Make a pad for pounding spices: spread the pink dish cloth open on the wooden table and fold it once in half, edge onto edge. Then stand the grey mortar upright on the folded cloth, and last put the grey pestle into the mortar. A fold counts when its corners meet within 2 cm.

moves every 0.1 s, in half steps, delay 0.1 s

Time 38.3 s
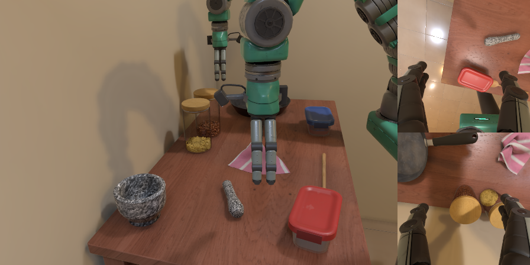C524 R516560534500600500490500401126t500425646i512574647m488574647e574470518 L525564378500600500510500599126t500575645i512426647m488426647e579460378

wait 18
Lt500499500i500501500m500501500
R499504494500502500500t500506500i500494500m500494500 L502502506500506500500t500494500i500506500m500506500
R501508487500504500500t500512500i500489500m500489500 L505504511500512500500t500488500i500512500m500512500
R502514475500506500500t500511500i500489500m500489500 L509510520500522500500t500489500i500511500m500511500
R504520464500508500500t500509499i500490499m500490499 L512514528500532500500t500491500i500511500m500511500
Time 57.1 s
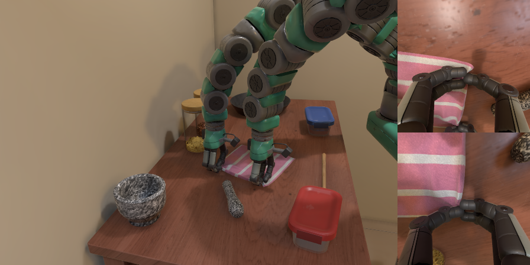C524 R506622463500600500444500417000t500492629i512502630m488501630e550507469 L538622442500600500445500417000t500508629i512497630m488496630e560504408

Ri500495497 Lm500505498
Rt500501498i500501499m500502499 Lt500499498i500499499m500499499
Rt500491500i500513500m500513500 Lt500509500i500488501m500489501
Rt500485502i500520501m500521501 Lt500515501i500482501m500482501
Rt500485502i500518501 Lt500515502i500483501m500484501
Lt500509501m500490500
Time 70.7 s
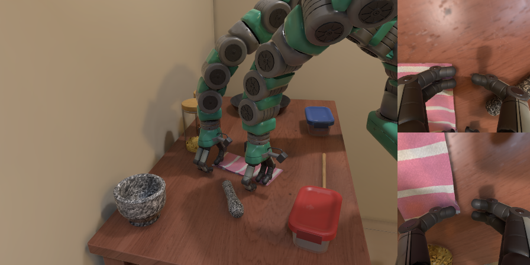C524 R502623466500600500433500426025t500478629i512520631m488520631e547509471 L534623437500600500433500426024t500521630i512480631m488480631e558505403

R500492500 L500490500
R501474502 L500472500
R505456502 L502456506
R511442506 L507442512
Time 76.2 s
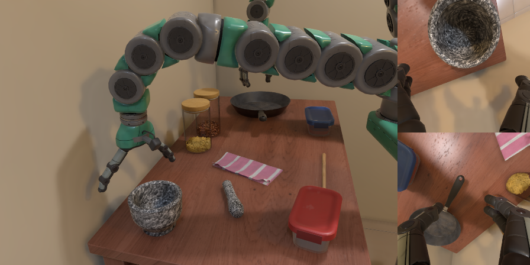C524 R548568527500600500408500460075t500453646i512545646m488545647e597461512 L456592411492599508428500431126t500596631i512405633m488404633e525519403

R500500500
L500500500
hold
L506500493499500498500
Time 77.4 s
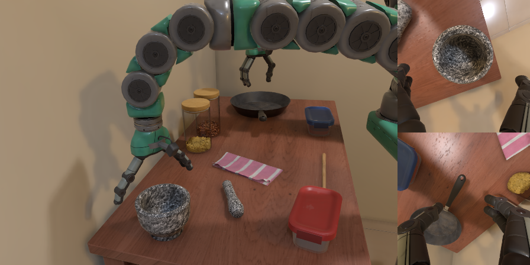C524 R549568527500600500408500460075t500453646i512545646m488545647e597461512 L470592399498600502428500431126t500596631i512405633m488404633e532505396

hold
hold
L500506500t500498502i500502501
L500514500t500492506i500508505m500506503
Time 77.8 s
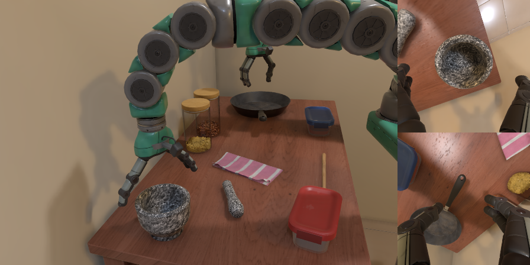C524 R549568527500600500408500460075t500453646i512545646m488545647e598461512 L472592397500600500428500431126t500596631i512405633m488404633e532504395

L500524500t500487510i500512509m500511507
L500532500t500487509i500512508m500511507
L502536499t500488508i500513508m500510507
L502536499t500488506i500513506m500512507
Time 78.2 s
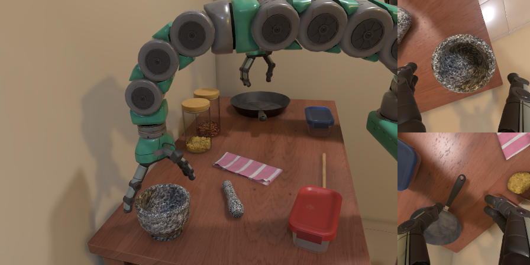C524 R549568527500600500408500460075t500453646i512545646m488545647e598461512 L471596397500600500428500431126t500585640i512415640m488413638e531507395

L502528499t500490504i500512504m500513506
L502518499t500492502i500510502m500513504
L500508500i500507501m500510502
Lt500502499i500503500m500507501
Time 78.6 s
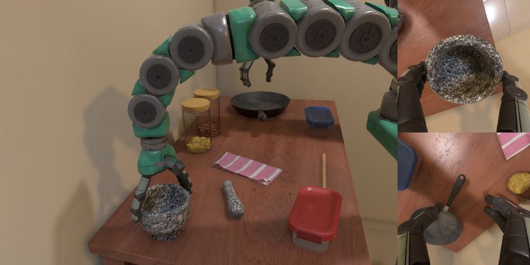C524 R549568527500600500408500460075t500453646i512545646m488545647e598461512 L472603397500600500428500431125t500572645i512431646m488429646e531510395

Lt500501500i500507502m500506502
Lt500482505i500520504m500519504
Lt500462506i500533504m500531505
Lt500457505i500536503m500535504
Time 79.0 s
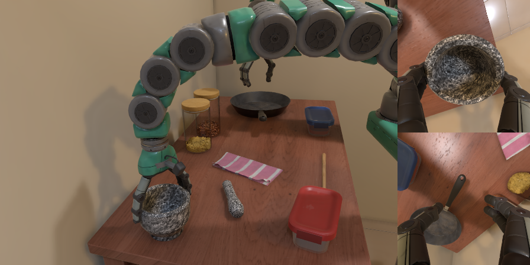C524 R549568527500600500408500460075t500453646i512545646m488545647e598461512 L472603397500600500428500431120t500570646i512434647m488433647e531510395

Lt500454505i500541500m500539501
Lt500453504
Lt500454504
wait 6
L500494500
L502486504
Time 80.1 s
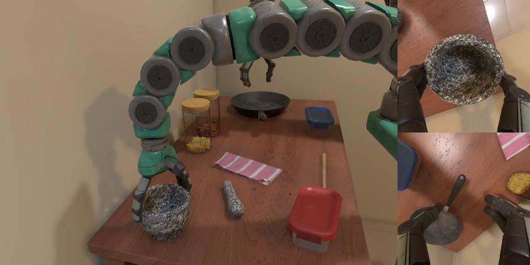C524 R549568527500600500408500460075t500453646i512545646m488545647e598461512 L472603397500600500428500431120t500571646i512434646m488433646e531509395

L504474514
L506462530
L505462552
L504460570
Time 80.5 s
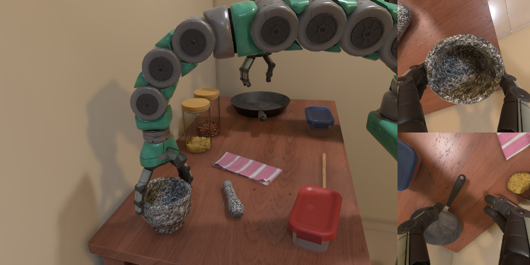C524 R549568527500600500408500460075t500453646i512545646m488545647e597461512 L473598404500600500428500431120t500571646i512434646m488434646e532506399

L504468587
L505478598e509504572
L507488603e507514577
L507488603e505514574
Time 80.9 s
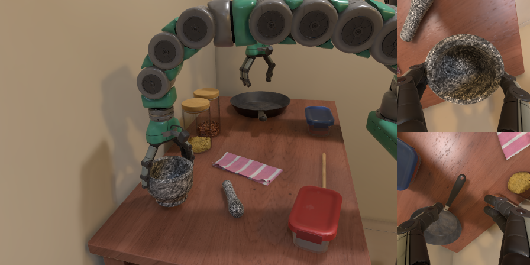C524 R549568527500600500408500460075t500453646i512545646m488545647e598461512 L474594421500600500428500431120t500571646i512434646m488434646e534506409

L504484601e505512568
L508484601e507512567
L520488589e515500557
L537490576e525484544
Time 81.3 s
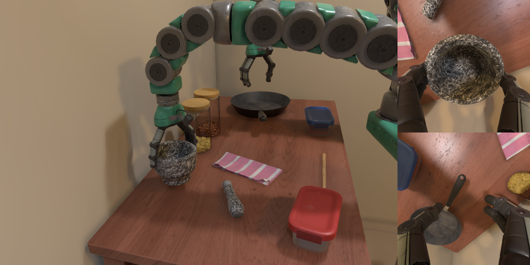C524 R549568527500600500408500460075t500453646i512545646m488545647e598461512 L476593443500600500428500431120t500571646i512434646m488434646e535509425

L557492556e538460527
L577494543500500500500e549444514
L589494530m500540501e555438503
L600496525e556442500
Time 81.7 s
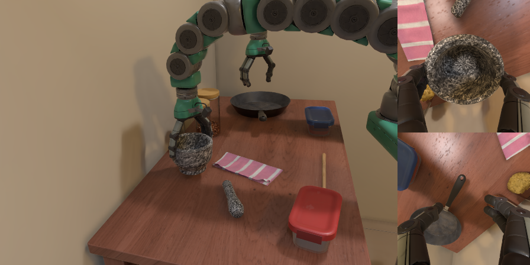C524 R549568527500600500408500460075t500453646i512545646m488545647e597461512 L490594455500600500428500431120t500571646i512434646m488434646e543502432

L600496521e556446500
L600496521e556452504
L596498520e554458510
L594498521e553464517
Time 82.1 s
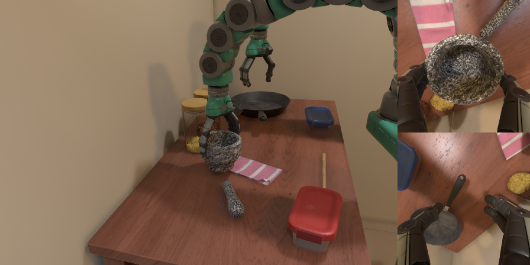C524 R549568527500600500408500460075t500453646i512545646m488545647e597461512 L514595460499600500428499431120t500571646i512434646m488434646e559490432

L578506515e545478518
L561510515e534490518
L538514512
L523516508
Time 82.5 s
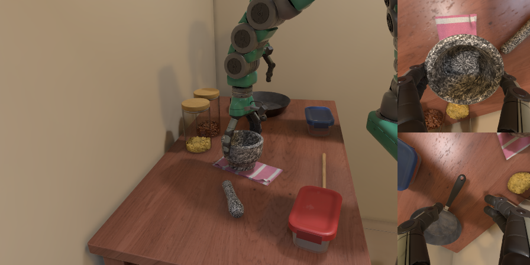C524 R549568527500600500408500460075t500453646i512545646m488545647e597461512 L528599463500600500428500431120t500571646i512434646m488434646e566487435

L509512505
L502506504
L500500500
L500498500
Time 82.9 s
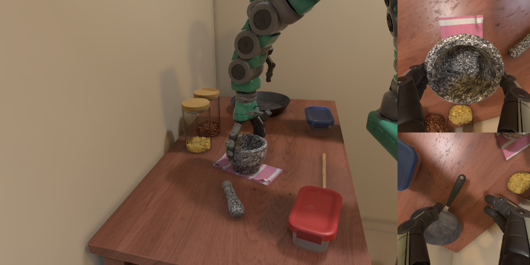C524 R549568527500600500408500460075t500453646i512545646m488545647e598461512 L529602464500600500428500431120t500571646i512434646m488434646e566489436

hold
L500498500
hold
hold
L500492500
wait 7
L500500500t500467506i500529503m500528503
Lt500491503i500508502m500508502
Lt500501500i500499500m500499500
Lt500501500i500499500m500499500
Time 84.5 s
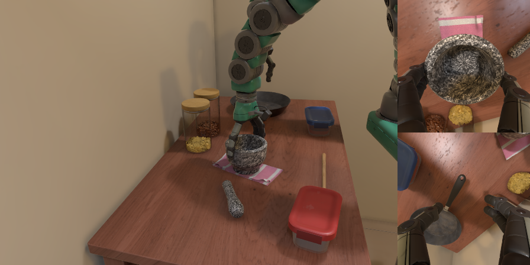C524 R549568527500600500408500460075t500453646i512545646m488545647e598461512 L530602464500600500428500431125t500574645i512432646m488432646e566489436

Lt500501500i500499500m500499500
Lt500501501i500499501m500499501
Lt500504499i500493500m500493500
Lt500511494i500485496m500486496
Lt500515489i500484492m500484492
Lt500511492i500488493
Lt500504497i500494495m500494495
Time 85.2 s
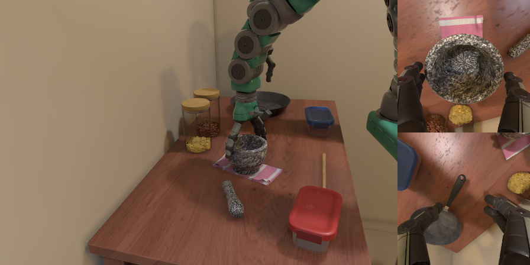C524 R549568527500600500408500460075t500453646i512545646m488545647e598461512 L530602464500600500428500431126t500587638i512416641m488416641e566489436

hold
hold
hold
hold
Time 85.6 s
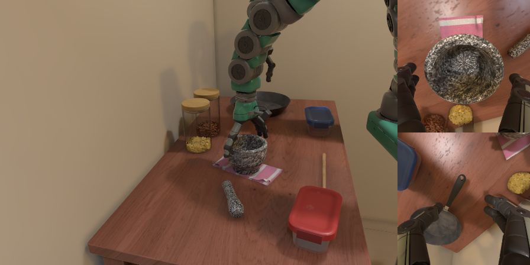C524 R549568527500600500408500460075t500453646i512545646m488545647e598461512 L530602464500600500428500431126t500589637i512412638m488412638e566489436

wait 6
L500498500
L500494500
L500480500
R499500498 L499466498
R498500494500502500500 L501456487
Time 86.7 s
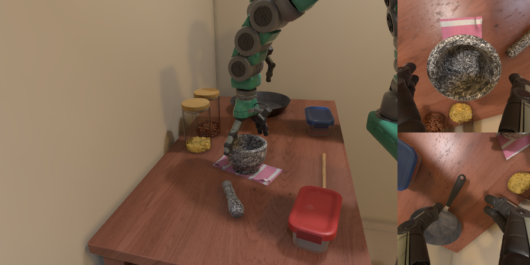C524 R549568527500600500408500460075t500453646i512545646m488545647e597461512 L530598464500600500428500431126t500589637i512412638m488412638e567486435

R495500487 L501454471
R490500472498504501500 L505454450
R485500454497506499500 L508456431
R477500436497506499500 L507462414
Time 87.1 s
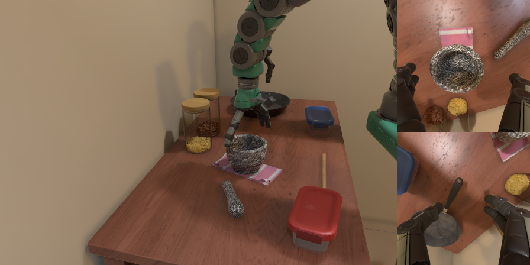C524 R547568523500600500407500462075t500453646i512545646m488545647e597461510 L530589456500600501428500431126t500589637i512412638m488412638e570480429

R471500421496508500500 L509464403
R468500409496510500500 L511464398
R467500403496510500500 L509464398
R467500401496510500500 L510462400
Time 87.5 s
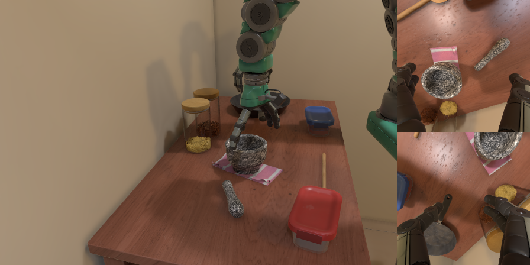C524 R540568502501600497405500469075t500453646i512545646m488545647e590462496 L532580432499600501428500431126t500589637i512412638m488412638e575470406

R464500400496510500500 L511464398
R464500400496510500500 L509464398
R462500401496510500500 L508464401
R465504406496508500500 L506468413
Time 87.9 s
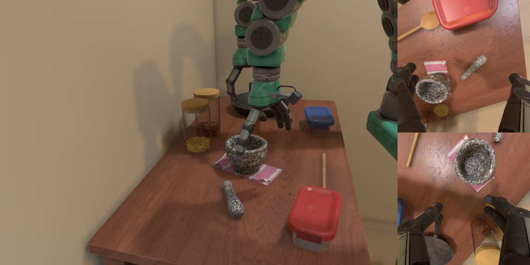C524 R531568481501600494403500476075t500453646i512545646m488545647e584464482 L534572410500600501428500431126t500589637i512412638m488412638e580464388

R470514409496508500500 L504474429
R472522414496508500500 L502482449
R471530421496508502500 L504488468
R475542430498506501500 L503494486
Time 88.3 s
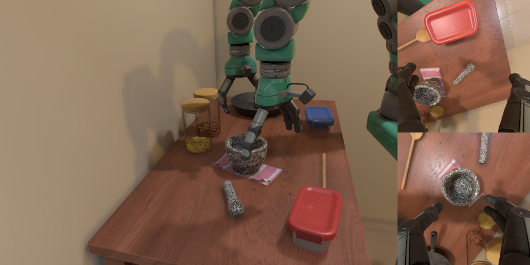C524 R526571464501600492402500481075t500453646i512545646m488545647e579468474 L535568399500600501428500431126t500589637i512412638m488412638e583462379

R479554435497504499500
R479560440
R478560442498502501500
R479562441498504501500
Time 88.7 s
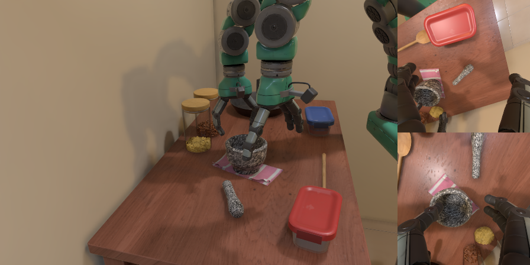C524 R520583450502600491401501484075t500453646i512545646m488545647e572477464 L535568398500600500428500431126t500589637i512412638m488412638e584462378

R478560442
R478558444497502503500
R482556447496502502500
R486546458498502501500
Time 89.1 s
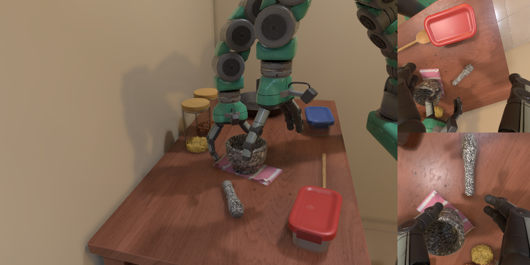C524 R516596437502600490401500486075t500453646i512545646m488545647e565487456 L535568398500600500428500431126t500589637i512412638m488412638e584462379

R488536466
R492526475498502501500
R494516485
R495506493
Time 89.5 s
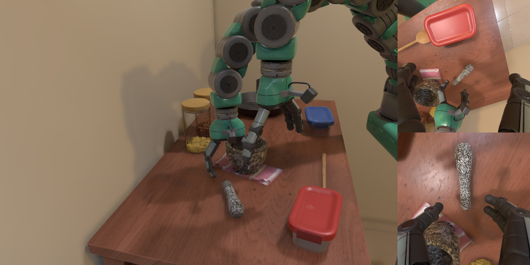C524 R513604430502599490401501488075t500453646i512545646m488545647e560495451 L535568398500600500428500431126t500589637i512412638m488412638e584462379

hold
hold
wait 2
R500510500t500503500i500496500m500497500
R500524500t500504500i500495500m500495500
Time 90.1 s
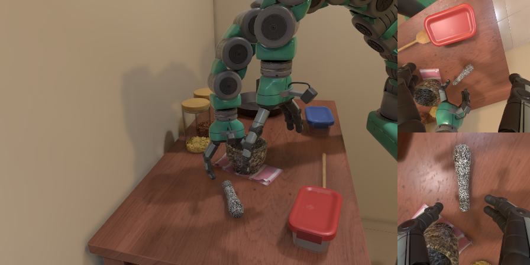C524 R513604430502599489401500488075t500453646i512545646m488545647e560495451 L535568398500600500428500431126t500589637i512412638m488412638e584462378

R501542502t500504500i500495500
R501552502500502500500t500504500i500495500m500495500
R501552502t500504500i500495500m500495500
R501544502t500505500i500495500m500495500
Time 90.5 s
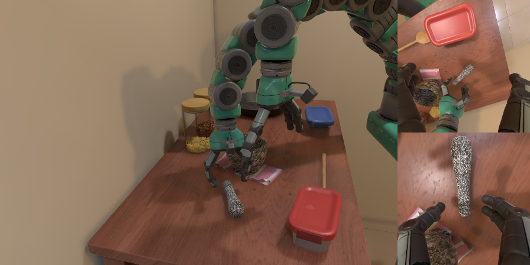C524 R513613430502599489401500488064t500458646i512539646m488540647e557502450 L535568398500600500428500431126t500589637i512412638m488412638e584462378

R501530502t500505500i500495500m500495500
R502516499t500505500i500495500m500495500
R502506499t500505500i500495500m500495500
Rt500505500i500495500m500495500
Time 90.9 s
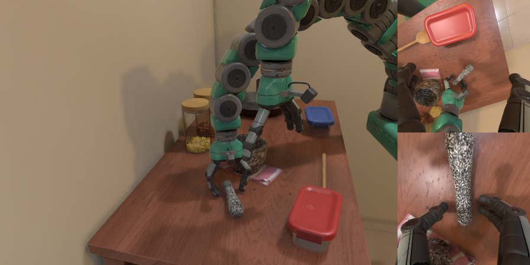C524 R513619430501599489401500488053t500464646i512533647m488534647e556505450 L535568398500600500428500431126t500589637i512412638m488412638e584462378

Rt500506500i500495500m500495500
Rt500506500i500495500m500495500
Rt500506500i500495500m500495500
Rt500506500i500495500m500495500
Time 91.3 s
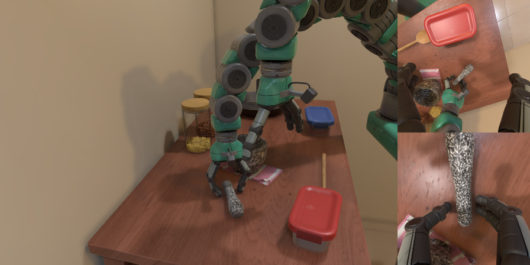C524 R513619430501599489401500489042t500470646i512528647m488529647e556505450 L535568398500600500428500431126t500589637i512412638m488412638e584462378

Rt500506500i500495500m500495500
Rt500506500i500495500m500495500
Rt500506500i500495500m500495500
Rt500506500i500495500m500495500
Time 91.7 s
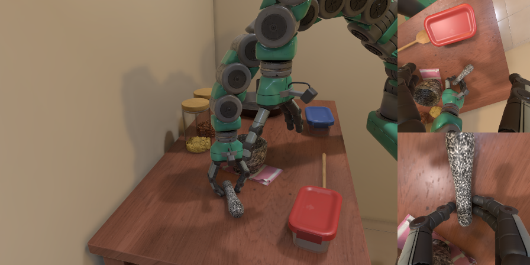C524 R513619430501599489401500488027t500478646i512522647m488522647e556505450 L535568398500600500428500431126t500589637i512412638m488412638e584462378

Rt500501500i500498500m500495500
Rt500508497i500495498m500494498
Rt500523490i500483494m500484494
Rt500535480i500473488m500474488
Rt500537477i500470486m500471486
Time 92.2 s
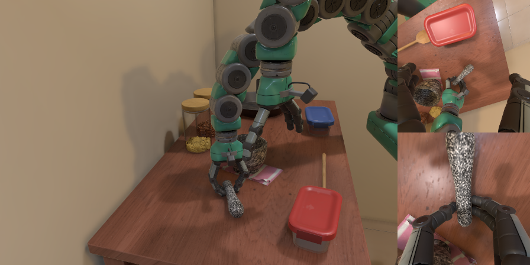C524 R513619430501599489401500488021t500482645i512520646m488519647e556505450 L535568398500600500428500431126t500589637i512412638m488412638e584462378

Rt500536477m500470485
R500498500t500535478i500469485
R501492502t500535479
R499482503
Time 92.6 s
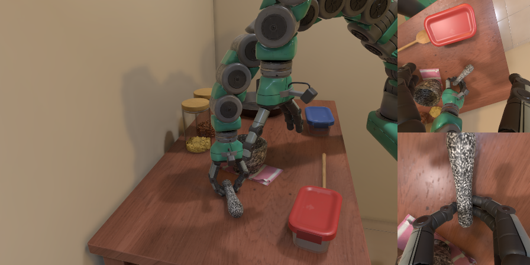C524 R513619430501599489401500488019t500483644i512520646m488519646e556505450 L535568398500600500428500431126t500589637i512412638m488412638e584462378

R500468504
R501454508501498502500
R501434513501490506500
R500420515500480511500
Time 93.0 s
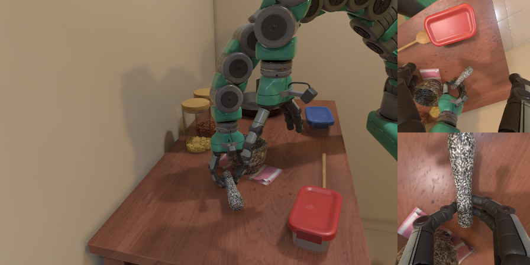C524 R514609432500600490401498485019t500483644i512520646m488519646e560498451 L535568398500600500428500431126t500589637i512412638m488412638e584462378

R502410519501466517500
R503408523501456523500
R502406525503448527500
R507414527507444527500
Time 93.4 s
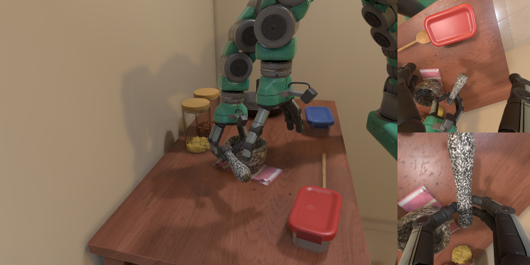C524 R514590437486599490412483456019t500483644i512520646m488519646e572482455 L535568398500600500428500431126t500589637i512412638m488412638e583462378

R504428531511444530500
R507448536514444529500
R503466538516444528500
R506482541518446527500
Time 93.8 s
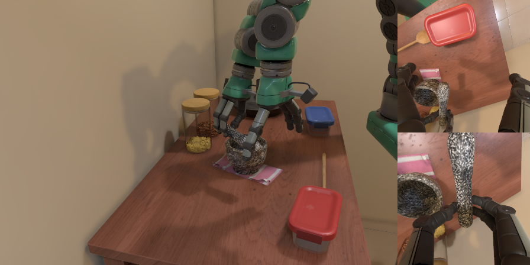C524 R515578445469594490444473422019t500483644i512520646m488519646e584471462 L535568398500600500428500431126t500589637i512412638m488412638e583462378

R506484541519448529500
R507488543523448529500
R505488542526448530500
R506488541528450529500
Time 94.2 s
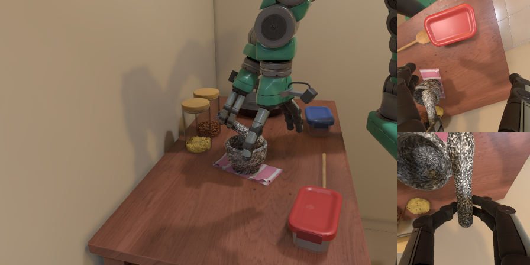C524 R515575453454588490479478405019t500483644i512520646m488519646e590469469 L535568398500600500428500431126t500589637i512412638m488412638e584462378

R505496537526458526500
R505510533525466522500
R503522523518474516500
R504538516510484509500
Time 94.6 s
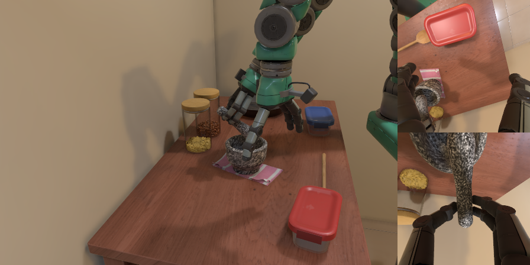C524 R516577460440580489514497401019t500483644i512520646m488519646e595471475 L535568398500600500428500431126t500589637i512412638m488412638e584462378

R501550508506494504500
R499556503503498501500
R502554499
R503546501
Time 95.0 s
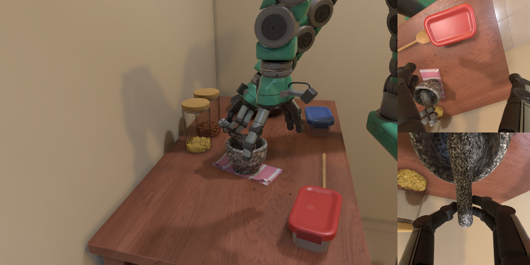C524 R516588461439579489517500402019t500483644i512520646m488519646e590479472 L535568398500600500428500431126t500589637i512412638m488412638e584462378

R503532501
R501518502
R500508500
R500504500
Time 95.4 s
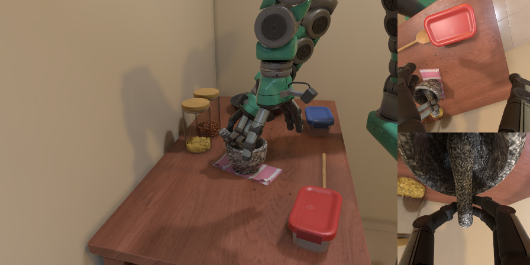C524 R516593462439579489517500401019t500483644i512520646m488519646e587482470 L535568398500600500428500431126t500589637i512412638m488412638e584462378

hold
R500500500t500534480i500468484
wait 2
Rt500527486i500475489m500477490
Rt500510496i500491497m500492497
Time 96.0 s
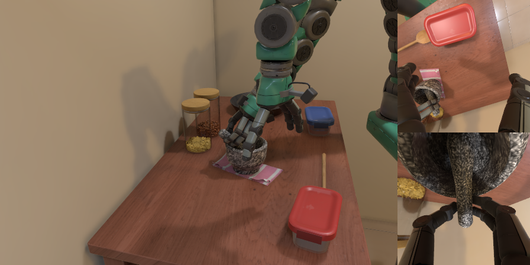C524 R516594461439579489517500401019t500483644i512520646m488519646e587483470 L535568398500600500428500431126t500589637i512412638m488412638e584462378

Rt500499500i500501500m500500501
Rt500499500i500501500m500501500
R500500500t500499500i500501500m500501500
Rt500499500i500502500m500502500
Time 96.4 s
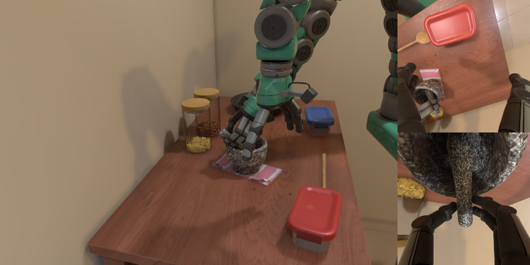C524 R516594461439579489517500401024t500481645i512522647m488521647e587482470 L535568398500600500428500431126t500589637i512412638m488412638e584462378

Rt500494500i500505500m500505500
Rt500486500i500511500m500511500
Rt500483500i500515500m500515500
Rt500487500i500511500
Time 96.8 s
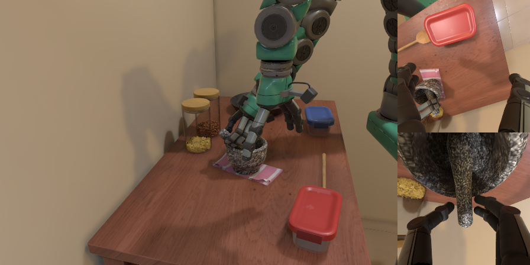C524 R516594461439579489517500401046t500468645i512532647m488531647e587482470 L535568398500600500428500431126t500589637i512412638m488412638e584462378

hold
hold
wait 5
R500498500
R503494501
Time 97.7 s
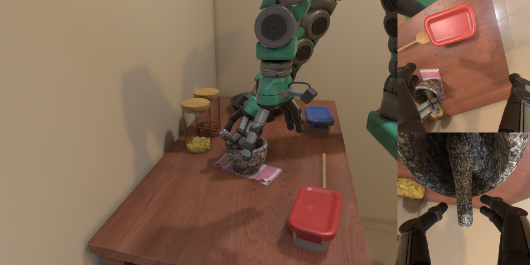C524 R516594461439579489517500401059t500461645i512537647m488538647e587482470 L535568398500600500428500431126t500589637i512412638m488412638e584462378

R507488501
R510480502
R514470503
R519464503
